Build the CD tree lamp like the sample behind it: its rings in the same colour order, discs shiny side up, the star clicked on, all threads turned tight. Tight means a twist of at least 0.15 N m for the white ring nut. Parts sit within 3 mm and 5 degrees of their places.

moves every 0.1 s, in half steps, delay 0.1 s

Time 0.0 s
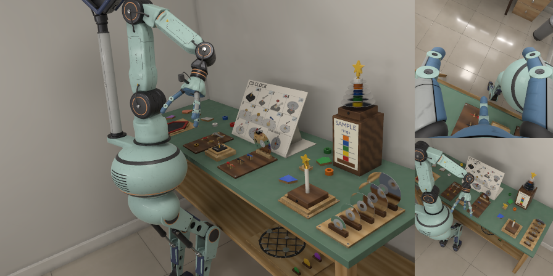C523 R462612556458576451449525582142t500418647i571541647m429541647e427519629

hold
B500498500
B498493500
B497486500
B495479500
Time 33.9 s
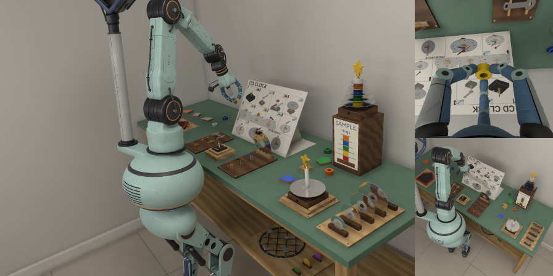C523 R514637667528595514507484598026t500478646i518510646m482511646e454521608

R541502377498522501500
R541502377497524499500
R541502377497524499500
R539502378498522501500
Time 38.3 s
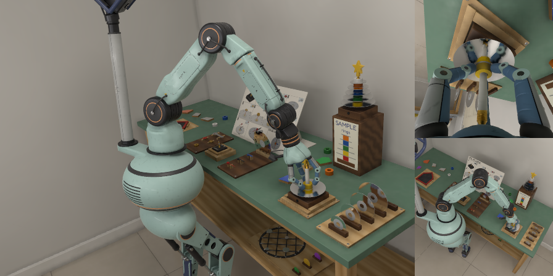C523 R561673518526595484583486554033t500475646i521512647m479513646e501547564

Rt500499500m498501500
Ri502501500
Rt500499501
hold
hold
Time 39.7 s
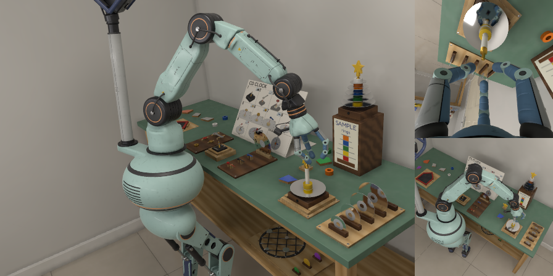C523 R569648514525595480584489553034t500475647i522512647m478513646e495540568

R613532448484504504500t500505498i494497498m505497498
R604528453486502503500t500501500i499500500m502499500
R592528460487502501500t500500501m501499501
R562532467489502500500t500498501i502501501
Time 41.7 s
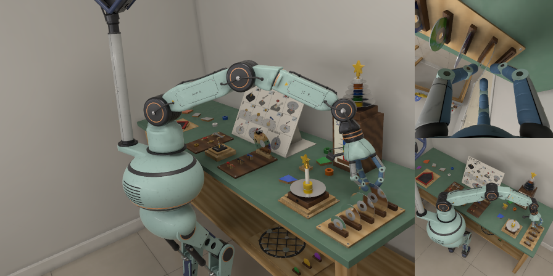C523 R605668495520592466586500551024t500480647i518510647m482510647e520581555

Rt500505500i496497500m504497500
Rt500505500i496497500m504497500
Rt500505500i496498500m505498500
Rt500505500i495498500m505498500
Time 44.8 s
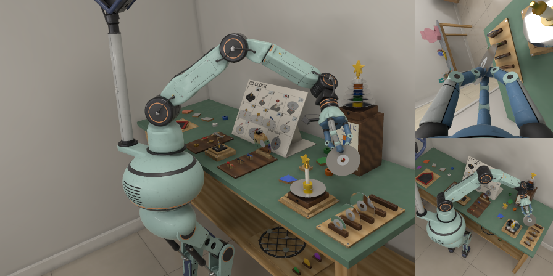C523 R583641513495556417539577550000t500492647i506504646m494504646e516559583

R445510551465482533500
R447510551465482533500
R451510545468482529500i487489490m513488490
R456510541471484526500
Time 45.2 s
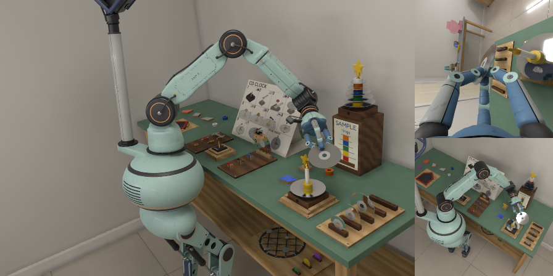C523 R573643522498535406515593534000t500492647i506504646m494504646e516558590

R467508530480490521500
R477506519486494514500i485491489m515491489
R489502511492496507500
hold
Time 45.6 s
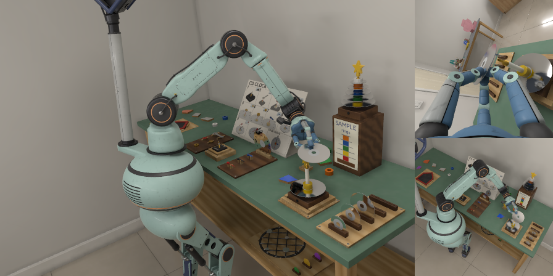C523 R567643528502521402500598521000t500492647i506504646m494504646e516559596

hold
R499502498
R496504500
R481512501500502500500
R468522501
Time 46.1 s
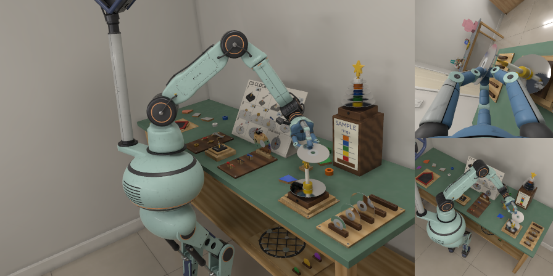C523 R566644528502521402500598521000t500493647i506505646m494505646e516559596

R472536500
R481546501
R492552501
R498556501
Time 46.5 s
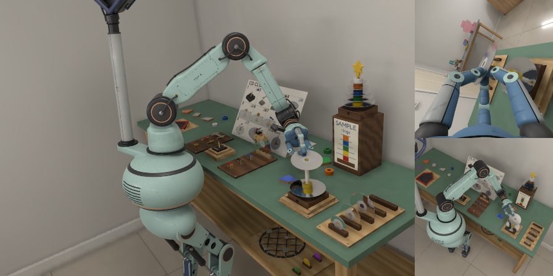C523 R560652528501521402500598521000t500493647i506505646m494505646e519564596

R500568500
R500576500
R501564502i485490490
R501546502t500510495i489492493m511492493
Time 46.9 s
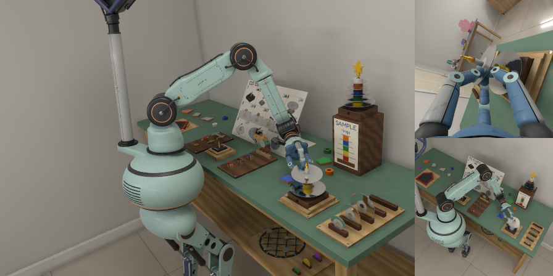C523 R560665528501520402500598520000t500493647i506505646m494505646e524574596

R498526501t500503499i496497498m504497498
Rt500499500i501500500m499501500
Rt500497500i503502500m497502500
Rt500495499i504502499m496502499
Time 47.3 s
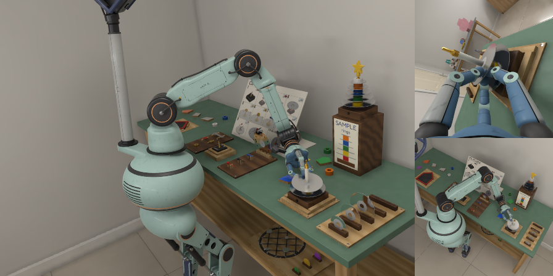C523 R560672529501520402500598520002t500491647i507506647m493506647e526579596

Rt500494499i504502500m495502500
Ri504501500m496501500
Rt500498500
hold
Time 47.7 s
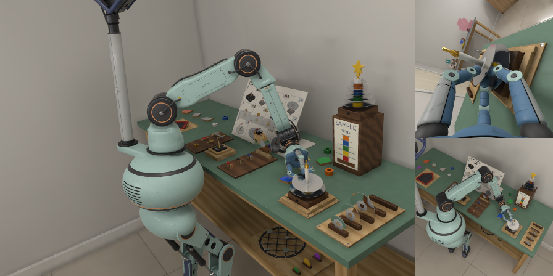C523 R560672529501521402500598521011t500485646i511507646m489507646e526579596

Rm499500500
hold
hold
R501500519
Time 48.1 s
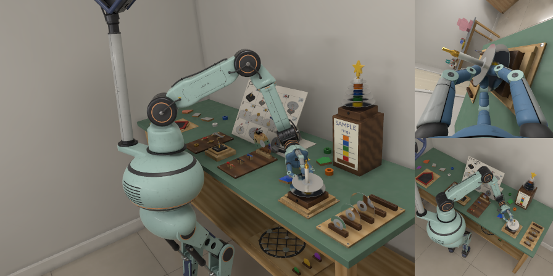C523 R560672528501521402500598521013t500485646i512507646m488508646e526579596

R501500542502500499500
R509494557507500497500
R517488560517502494500
R527478565528504489500
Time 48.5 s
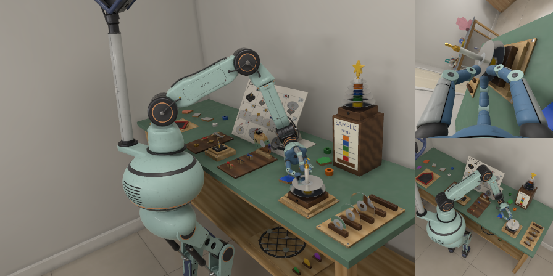C523 R561671536501523403501597523013t500485646i512507646m488508646e525578601

R537472567537506486500
R542468570546506485500
R544470571547506484500
R544474571547506482500
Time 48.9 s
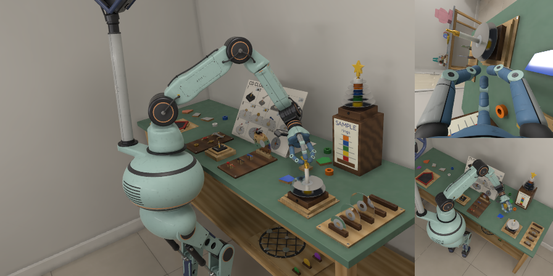C523 R569666553501551414513585551013t500485646i512507646m488507646e517562606

R544478571545504483500
R544486571545504483500
R544494571547506484500t500494500i506503500m494503500
R544502569549506483500t500484500i515508500m486508500
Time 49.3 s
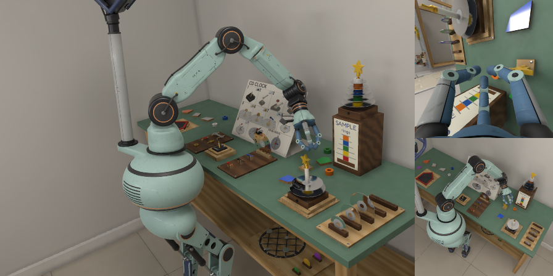C523 R579663570507576436525561575013t500485646i512507646m487508646e512555606

R544510569547506482500
R543518567547506482500
R543526567547504484500
R541532568547504484500m498501500
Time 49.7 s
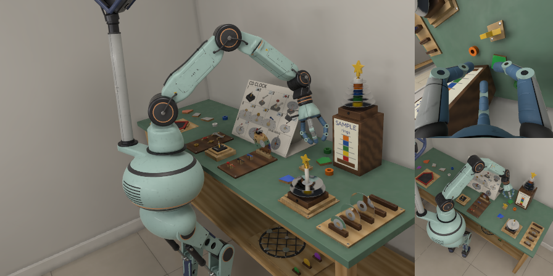C523 R588665584515591461534532588043t500470646i525514646m475515646e511554604

R541536568547506484500
R539536562543504483500
R535538551537504486500
R525542531524502491500
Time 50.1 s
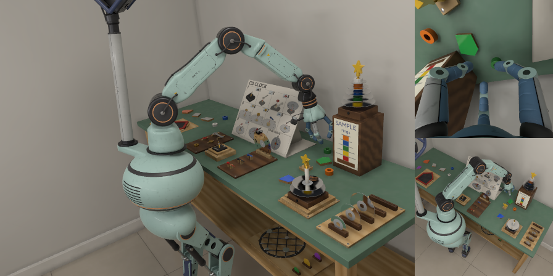C523 R598671600526596492539497592046t500469646i527515646m473515646e514557603

R517540515511502496500
R506526504
R500510500
hold
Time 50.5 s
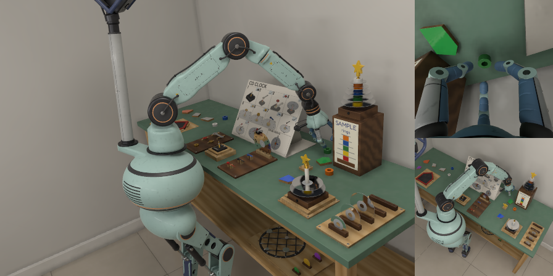C523 R602679605530595502541485590046t500469646i527515646m473516646e518562602

hold
R503522501501498502500
R508542503
R512548504502498499500
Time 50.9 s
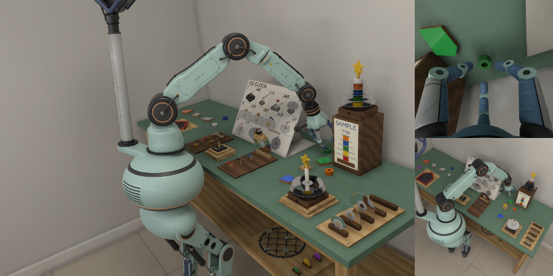C523 R602682605529596502540485590046t500469646i527515646m473516646e520566602

R511540502
R504524500500500500500
hold
Rt500503501i497498501m504498500
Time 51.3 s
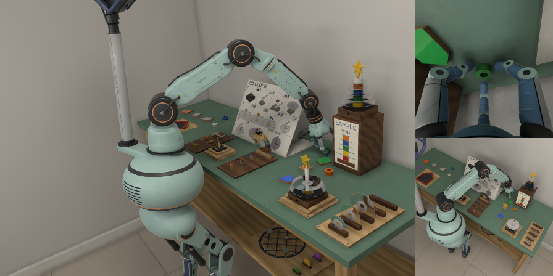C523 R604688605530595503539485591045t500470646i527515646m473516646e522570602

hold
Rt500504500m504498500
Rt500505500i496497500m504497500
Rt500505500i496497500m504497500
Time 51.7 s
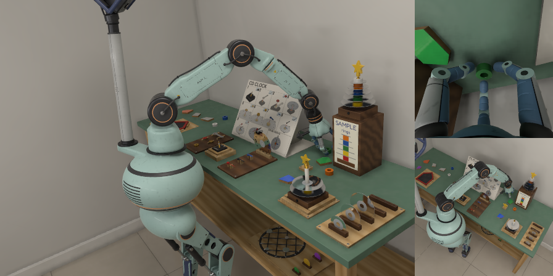C523 R604688605530596503540485591038t500473646i524514647m477514646e522570602

Rt500504500i496497500m504497500
Rt500504500i496497500m504498500
Rt500504500i496497500m504498500
Rt500500501i499499500m502499499
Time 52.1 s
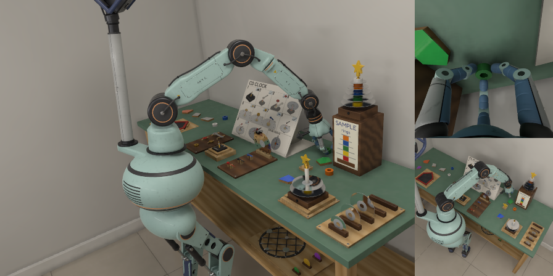C523 R604688605530596503540485591029t500478646i520512647m480511647e522570602

Rt500504498i495496497m507496496
Rt500508497i489494495m512493494
Rt500510495i487492493m514492493
R500504500m513492494
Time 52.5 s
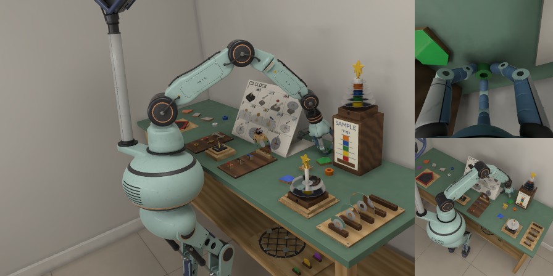C523 R604688605530596503540485591027t500479646i519511646m482511646e522570602

Ri488493494m512492494
hold
hold
R494482500
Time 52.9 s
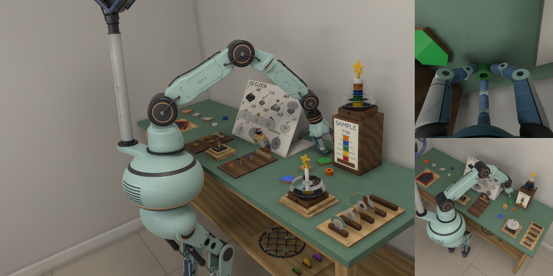C523 R604688605529596503540485591026t500479645i518511646m482511646e522570602

R485458495
R471442475500504500500t500506498i492495497m508494497
R457440450500510500500
R446442427501516502500i492495496m508494496
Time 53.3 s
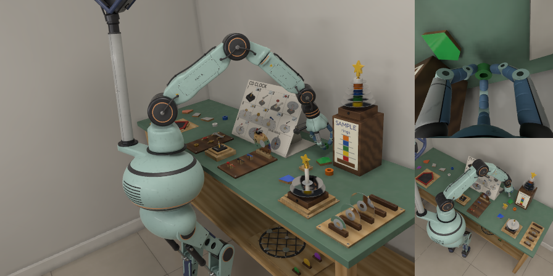C523 R600679601530595502542485590026t500479646i518511646m482510646e518563601

R439450410499518503500t500508497i490494495m510493495
R437454402499520503500t500510496i489493494m511492494
R437454402499520503500m512492494
R438452402499520503500
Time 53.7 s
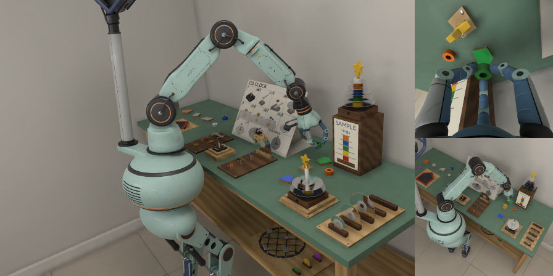C523 R587668582529596498554485583026t500478646i518510646m482510646e508549594

R438452400499520503500
R440454399499520503500
R445452397499520503500
R453454394499520503500
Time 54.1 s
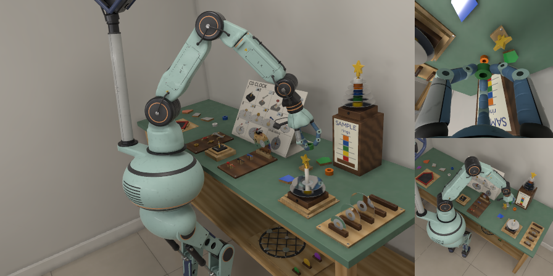C523 R572656557528596493567486573026t500478646i518510646m482510646e495537584

R459454389499522503500
R468452388499522503500
R472454389499520503500
R477458395498518501500
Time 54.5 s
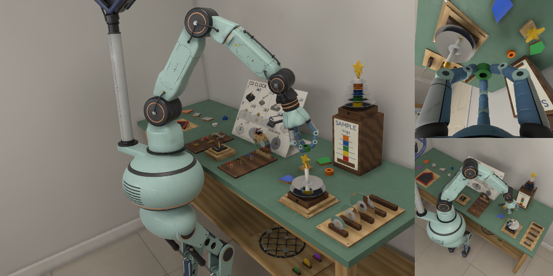C523 R564646533525596490577486562026t500478646i518510646m482510646e489534576

R482466408498516501500
R488488436498512501500t500509496i491495496m509494495
R494508462498508501500t500507497i493496497m507495497
R498510484
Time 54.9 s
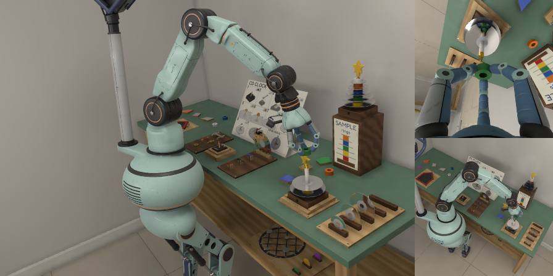C523 R562642519524596487582487555026t500478646i518510646m482510646e488534571

hold
hold
R500502500
R500504500
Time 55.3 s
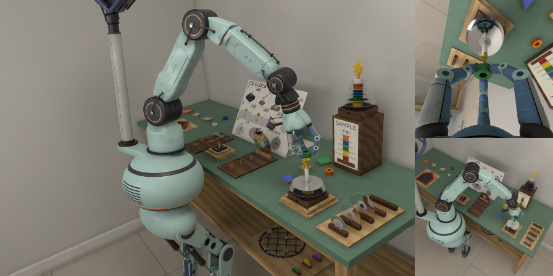C523 R561643518524596486583487554026t500478646i518511646m482510646e489535570

R498520505499500503500
R497538508497500503500
R498550507
R501556504
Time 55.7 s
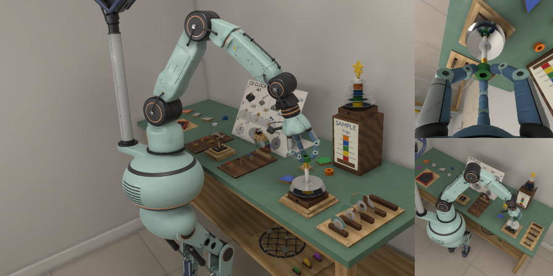C523 R561650519522596485583489554026t500478646i518511646m482510646e492537570

R500568500
R500574500i494495497m507494496
R500564500
R500546500t500506498i495496498m506495497
